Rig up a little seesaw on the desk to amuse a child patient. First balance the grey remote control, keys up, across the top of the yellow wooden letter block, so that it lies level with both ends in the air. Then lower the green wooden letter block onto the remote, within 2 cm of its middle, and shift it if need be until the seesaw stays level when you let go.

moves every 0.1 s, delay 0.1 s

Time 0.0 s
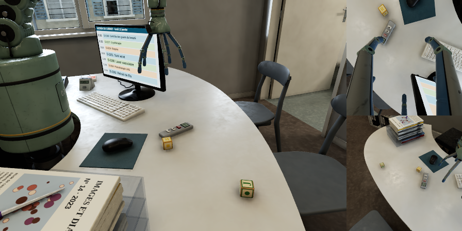C526 R485560497500600500474500596182t500400692i595469692m559581692r441581692l405469692e443451489

hold
R500502500
R500507500e500507500
R500514500e500514500
R500520500e500520500
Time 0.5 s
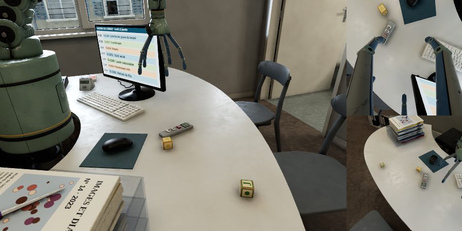C526 R485564497500600500474500596182t500400692i595469692m559581692r441581692l405469692e443454489

R500524500e501523500
R500526500e501524501
R500523500e500522500
R500520500
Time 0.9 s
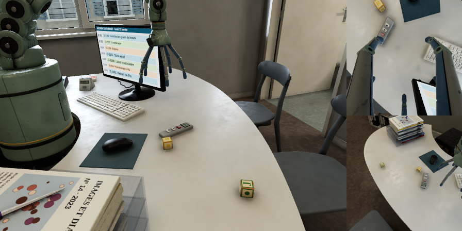C526 R485574497500600500474500596182t500400692i595469692m559581692r441581692l405469692e443464489

Re498514497
Re497507496
Re496506496
Re496506496
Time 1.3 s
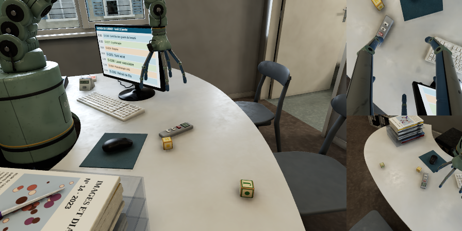C526 R485577497500600500474500596182t500400692i595469692m559581692r441581692l405469692e444466490

Re496506496
Re496506496
Re496506496
Re496506496
Re496506496
Re496506496
Re496506496
Re496506496
Re496506496
Re496506496
Re496506496
Re496506496
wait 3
Ri505498498l495498498
Ri517494492l483494492
Ri530490484l470490484
Ri530490482l470490482
Ri524492483l476492483
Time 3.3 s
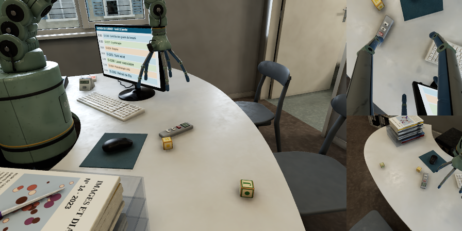C526 R485577497500600500474500596182t500400691i620461679m559581692r441581692l380461679e444466490

hold
Ri506498494l494498494
Ri502499498l498499498
Rt500502500m499499500r501499500
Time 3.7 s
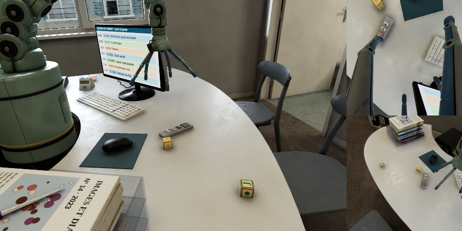C526 R485577497500600500474500596182t500400692i637455666m559581692r441581692l363455666e444466490

R502501494500499500500t500507500m496494500r504494500
R505502487500497500500t500512500m493491500r507491500
R508503479500495500500t500510500m493491500r507491500
R510503474500494500500t500508500m494491500r506491500
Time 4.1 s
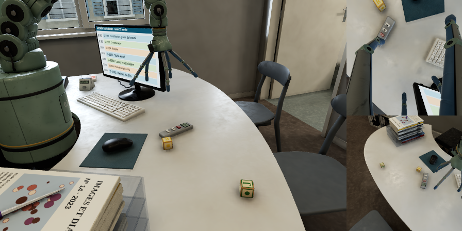C526 R486577493500600500471500596167t500411692i638455665m553572692r447572692l362455665e445467486

R511504467500492500500t500505500m494491500r506491500
R513506462500491500500t500505500m494491500r506491500
R515506459500490500500t500506500m494491500r506491500
R516505459500490499500t500508500m494491500r506491500
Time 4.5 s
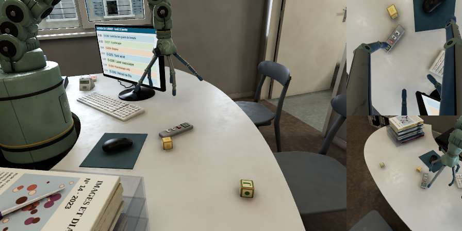C526 R491579478499600501459499591142t500419692i638455665m544561692r456561692l362455665e450471474

R515505462499491499500t500508500m494491500r506491500
R512505466499492499500t500508500m493491500r507491500
R510504472499494499500t500508500m493491500r507491500
R508503478500495500500t500509500m493491500r507491500
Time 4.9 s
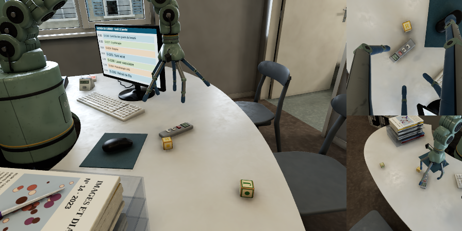C526 R498581463500600500447500585116t500430692i638455665m536549692r464549692l362455665e454476465

R506501487t500509500m493491500r507491500
R503501494499499499500t500509500m493490500r507490500
Rt500509500m493490500r507490500
Rt500509500m493491500r507491500
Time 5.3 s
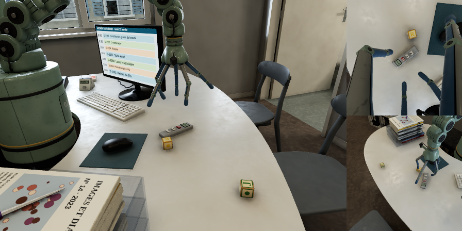C526 R499582458500600500444500583088t500442692i638455665m527537692r473537692l362455665e454477463

Rt500511500m497495500r503495500
Rt500512500m498497500r502497500
Rt500512500
Rt500505499i499500501m496495499r504495499l501500501
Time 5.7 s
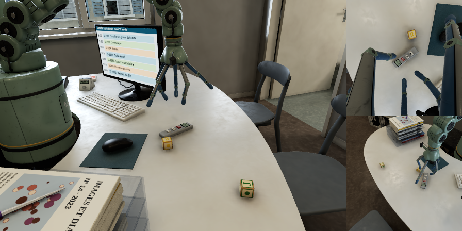C526 R499582458500600500444500583066t500457692i638455665m522530692r478530692l362455665e454477463

Rt500502500i500500501m500500499r500500499l500500501
R500502500t500503500m501501500r499501500
R500509501t500503500
R500517502
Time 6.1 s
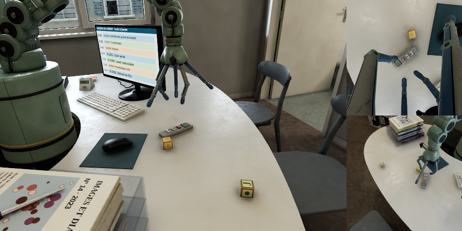C526 R499582458500600500444500583061t500462692i638455666m521529691r479529691l362455666e455478463

R499524502500499500500i501500499l499500499
R498530502
R498536502
R499539503i503499497
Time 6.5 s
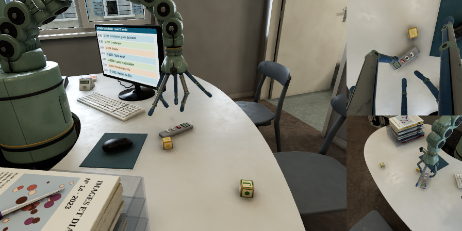C526 R499594459499600500444500583061t500463691i636456668m522530692r478530692l364456668e457486463

R498539503500499499500i503499497l497499497
R497536502
R499529501
R499523501
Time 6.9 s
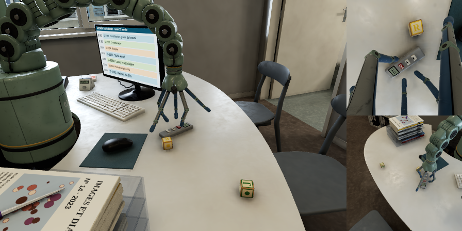C526 R499610460500600500443500582061t500463691i637456667m522530692r478530692l363456667e460497464

R499518501
R499512500
R500505500
hold
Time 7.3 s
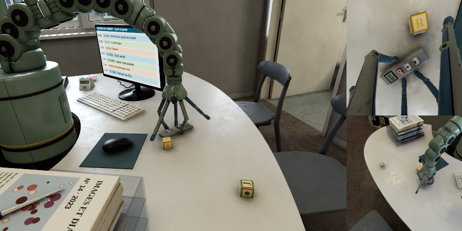C526 R498617460500600500443500582061t500463691i637456667m522530692r478530692l363456667e461501464

hold
R500500500t500501500i502499498m499499500r501499500l498499498
Rt500505500m497496500r503496500
hold
Rt500505500m497496500r503496500
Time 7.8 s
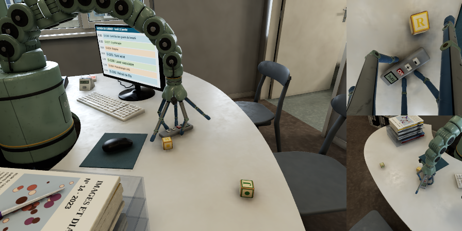C526 R498617460500600500443500582055t500467691i638455666m520527692r480527692l362455666e461501464

Rt500505500m497496500r503496500
Rt500505500m497496500r503496500
Rt500500499m497496500r500499500
Rt500506498i499500501m497496498r503495498l501500501
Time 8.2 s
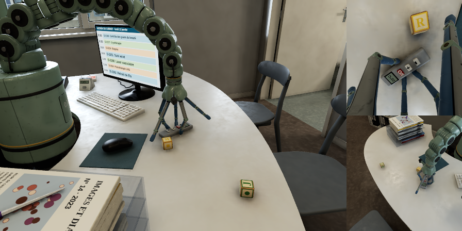C526 R498617460500600500443500582046t500469691i639455665m517523692r483524691l361455665e461501464

Rt500515495i495502504m493490496r508490496l505502504
Rt500524492i491503508m490486494r511485494l510503508
Ri491503508m490485494l509503508
R500495500i491503507l509503507
R500488500i491503507r510486495l509503507
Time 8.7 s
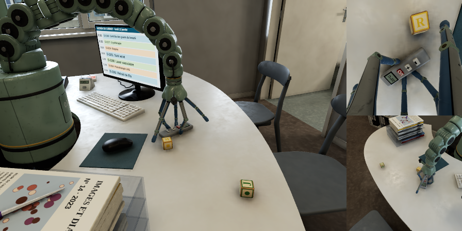C526 R498616460500600500443500582043t500471691i627459675m516522691r484522691l373459675e461501464

R500480499i491503507l509503507
R499474499500501501500i490503506m491486495r509486495l510503506
R497471493500505501500i494502504m491486495r509486495l507502504
R495470486500510500500
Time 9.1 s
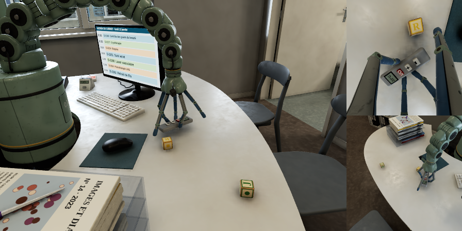C526 R498606459500600500445500584043t500471691i615463684m516522691r484522691l386463684e458492463

R492477479500513500500t500523492i495502503m491486495r509486495l507502503
R491488477500515501500i496501502m491486495r509486495l507502504
R492495478500515501500m491486495r509486495l507502504
R492498480500514500500i497501501m491486495r509485495l506502503
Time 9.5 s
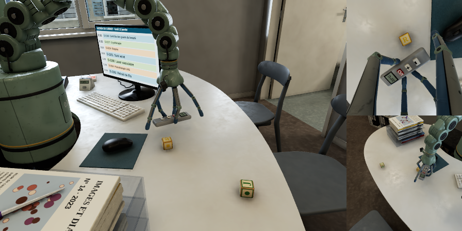C526 R494599449500600500467500594043t500471691i612464685m516522691r484522691l393465688e455486456

R493499484500511500500i496501502m491486495r509485495l503501501
R494500488500508501500i496501502m491485495r508485495l502501500
R497500493499505501500i496501502m492485495r508485495l501500500
Rm492485495r508485495
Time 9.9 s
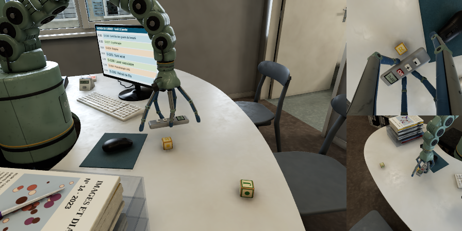C526 R492599444500600500477500597043t500471691i607465688m516522691r484522691l397466689e454486452

Ri497501501m492485495r508485495
Rm492485495r508485495
Ri498501501m492485495r508485495l501500500
R499502496m492485495r508485495
R498504490m492485495r507485495
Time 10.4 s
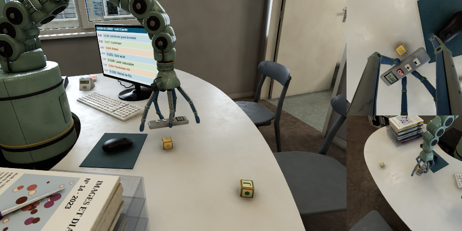C526 R492599443500600499477501597043t500471691i603466689m516522691r484522691l398467689e454486452

R497506485m492485495r507485495
R497507482500499501500m492485495r507485495
R497508482m493485495r507485495
R498509483m493485495r507485495
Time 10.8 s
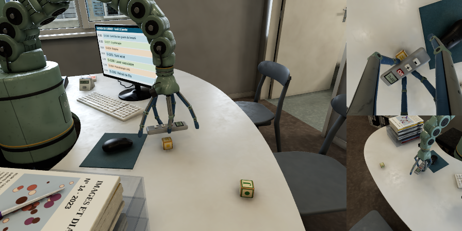C526 R491603436499600499476500597043t500471691i603467690m516522691r484522691l398467689e454489447

R498510488m493485495r507485495
R499511492m493485495r507484495
R500510496m493485495r507484495
R500508499m493484495r506484495
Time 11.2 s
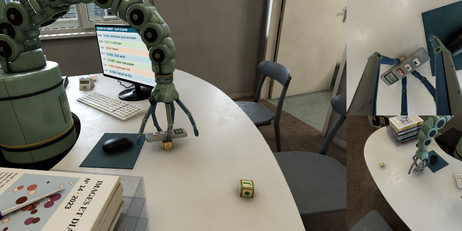C526 R490607432499600499476500597043t500471691i603467690m516522691r484522691l398467689e454493444

Rm493484495r506484495
Rm493484495r506484495
R501500500m493484495r506484495
Rm493484495r506484495
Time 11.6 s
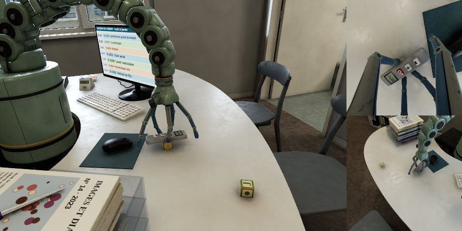C526 R490608433499600499476501597043t500471691i603467690m516522691r484522691l398467689e454494444

Rt500521493m494486495r505486496
Rt500510497m497493498r502493498
Rt500499500m500501500r500501500
Rt500499500
Rt500499500m501501500r499501500
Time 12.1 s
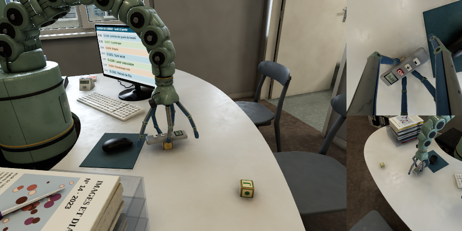C526 R490608433499600499476501597048t500468691i603467690m517524691r483524691l398467689e454494444

Rt500499500m501502500r499502500
Rt500497500i502499499m503504500r497504500l498499499
Rt500493500i518494490m505506500r495506500l483494491
Rt500495500i522493487l480494489
Ri519494487l476492485
Ri516495487l481494486
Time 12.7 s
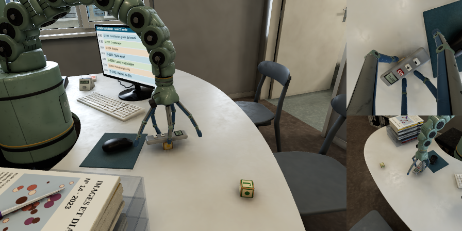C526 R490608433499600499476501597062t500462691i622460679m522530691r478530691l380461679e455494444

R500495500i513496490l487496490
R500486500i509497493l493498494
R500478500i504499497
R499475500500500501500
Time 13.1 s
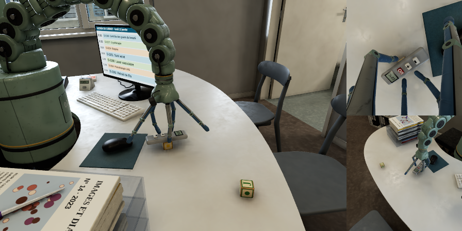C526 R490604432499600499476501597063t500462691i638455666m522530691r478530691l363455667e453489445

R499477500l498499498
R500481500l497499497
R501488500l498499498
hold
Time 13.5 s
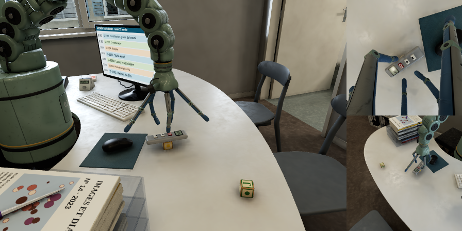C526 R490595432499600499476501597063t500462691i638455666m522530691r478530691l363455666e452484445

R500500500
hold
hold
Rt500508502i491503508m499498502r501498502l509503508
Rt500534504i460513528m499499508r506492508l539513528
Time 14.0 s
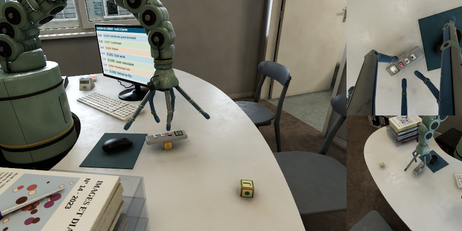C526 R490595432498600499476501597062t500462691i638455666m522530691r478530691l362455666e452484445

Rt500564497i424525537m488484511r511485511l576525538
Rt500582479i398533528m489484510r515480509l604534529
Rt500564472i413528510m487483504r511485504l586528510
Rt500534479i448517499l547515500
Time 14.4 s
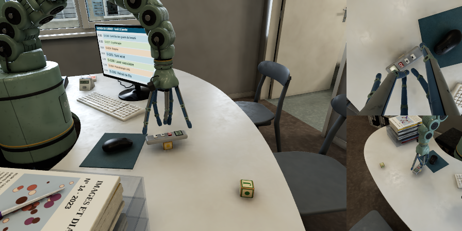C526 R490595432498600499476501597043t500545682i543486707m513517705r490514704l458486708e452484445

Rm496495500r504495499l518506497
Rt500498502i493502497m498497498r503496498l505502498
Rt500479514i494502486m495493486r504494486l507502485
Rt500455523i499500459m498497459r501499459l503501458
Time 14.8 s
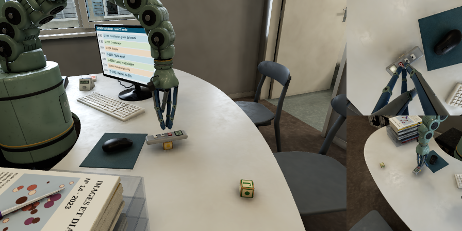C526 R490595432498600499476501597041t500561671i507498702m506509703r496506702l490497704e452484445

Rt500451517i504499439m500500438r496505443l497499442
Rt500461509i510497447m504505445r494508447l493498446
Rt500465512m501502471
Rt500462520m497496478r501498484
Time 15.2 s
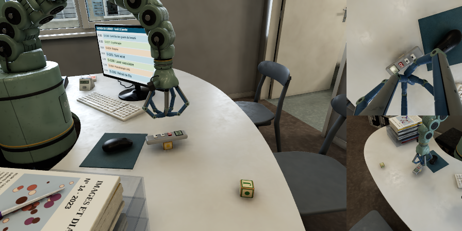C526 R490595432498600499476501597020t500519685i512496639m509512642r491512643l487496639e452484445

Rt500495499i502499498m501501495r500500496l498499497
Rt500497500r500500497
R503500497499498498500t500497501i501500499
R506500492498497496500
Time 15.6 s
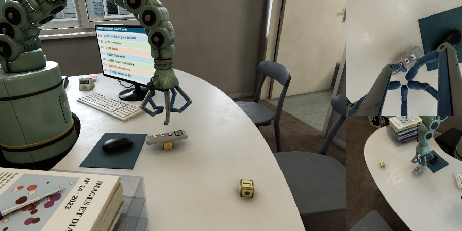C526 R490595432499600499476501597009t500502691i515495634m509512633r491512633l485495633e452484445

R511500486496495493500t500499500
R514501483495494491500
R516502480493493489500
R519503476492492487500
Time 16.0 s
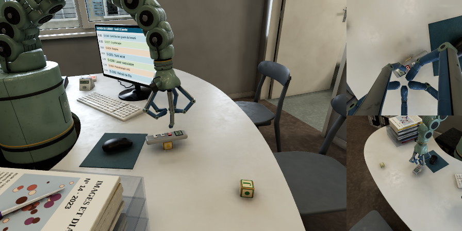C526 R496595426510599493469510595008t500500691i515495633m509512633r491513633l485495633e450483443

R521502473491490486500
R522502472490490486500
R522502473489491486500
R523502473489491486500
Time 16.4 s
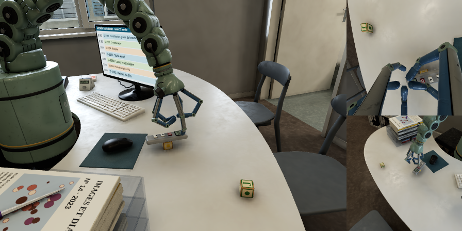C526 R506596414529594483460528587008t500500691i515495633m509512633r491513633l485495633e448486439

R523502472488491486500
R522502472488492486500
R518502478490493488500
R512502485493495491500
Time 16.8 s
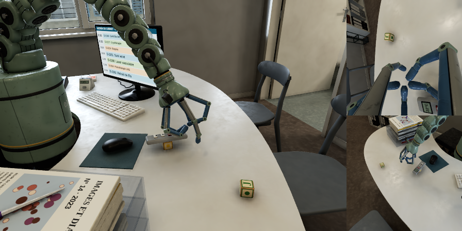C526 R518596401550582472457552574008t500500691i515495633m509512633r491513633l485495633e448492437

R509501488494497494500
R508501488495497495500
R508502488495497495500
R507504489495497495500e484525490
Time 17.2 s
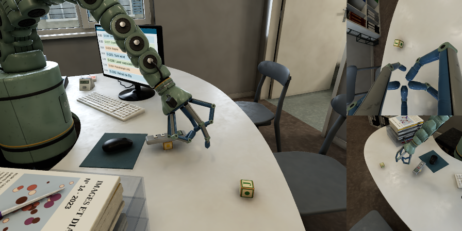C526 R522596396556576468458559569008t500500691i515495633m509512633r491513633l485495633e445499436

R507505491496496495500e478527484
R508503494496496494500e477528481
R508500492496497494500e479525482
R509500490495497494500e487522483
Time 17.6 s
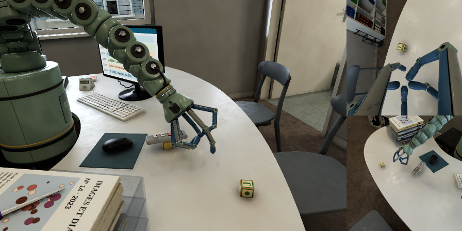C526 R525598392562570466459567562008t500500691i515495633m509512633r491513633l485495633e438509430

R512500487494496493500e487525481
R514502484492495493500e485534478
R516502482490495491500e485541478
R515501481490497492500
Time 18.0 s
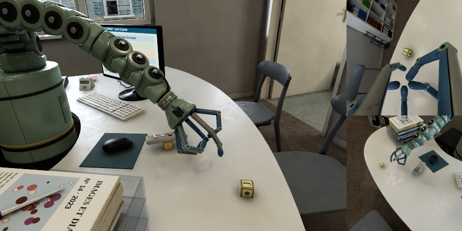C526 R532598386570561463462576553008t500500691i515495633m509512633r491513633l485495633e434521422

R511500486493497493500
R506500491
R501501496498500498500
R500501500499500499500
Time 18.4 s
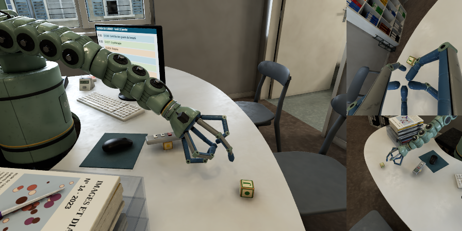C526 R536597381575553460466582546008t500500691i515495633m509512633r491513633l485495633e432529419

hold
R501500498
R507501493
R513502489
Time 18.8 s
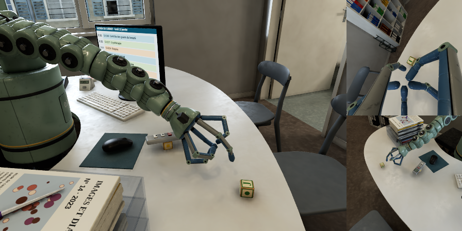C526 R536597381575552460466583545008t500500691i515495633m509512633r491513633l485495633e432530418

R518503486500500501500e524496497
R519503485e526495498
R518502486
R515502487
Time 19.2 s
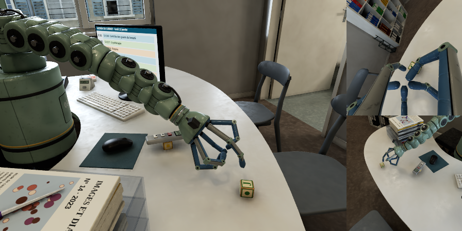C526 R544599375575553460466582545008t500500691i515495633m509512633r491513633l485495633e442529417

R514503489
R513503490
R508505492
R505509497e508508506
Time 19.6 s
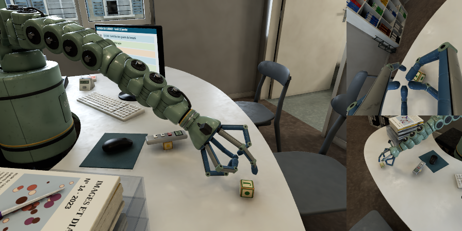C526 R550601370575553461466582545008t500500691i515495633m509512633r491513633l485495633e449531418

R503510497500501501500e505514504
R504510496e501518501
R503512496e497524498
R504518499
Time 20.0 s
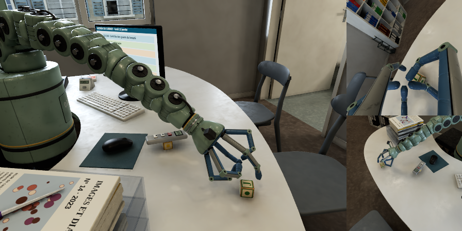C526 R550605368574554460465582546008t500500691i515495633m509512633r491513633l485495633e450536419

R504520500
R502519501500499499500e498530503
R501514500e502517505
R498509500
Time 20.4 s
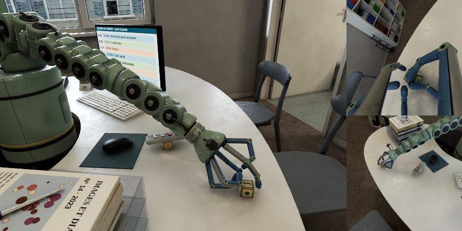C526 R551611369574554461465581546008t500500691i515495633m509512633r491513633l485495633e449547419

R495504501501501501500
R490503504502502502500
R488503507503501503500
R484503508504502504500
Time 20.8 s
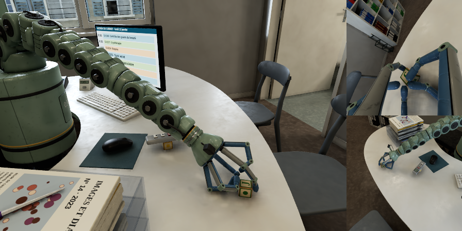C526 R548613370573556461464580548008t500500691i515495633m509512633r491513633l485495633e451540421

R482502507505502503500m501501501
R481501511505502503500
R478502509506503503500
R480499511506504502500
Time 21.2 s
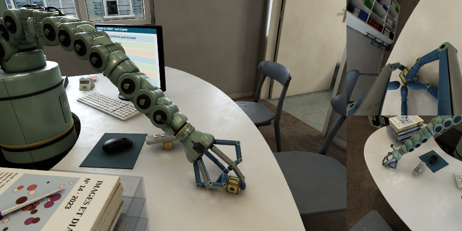C526 R539614374569563464462574555009t500500691i515495633m509513634r491513633l485495633e451529422

R478500509506504502500
R479499510506503502500m500500499
R479500509506503502500
R480500510505503502500
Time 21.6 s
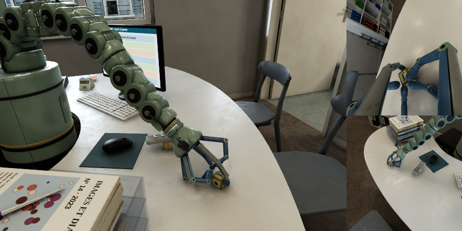C526 R530615378566566465464569562009t500500691i515495633m509513633r491513633l485495633e449522423

R481499510505504502500
R481500509505503503500
R485499507504502502500
R488499505503502501500
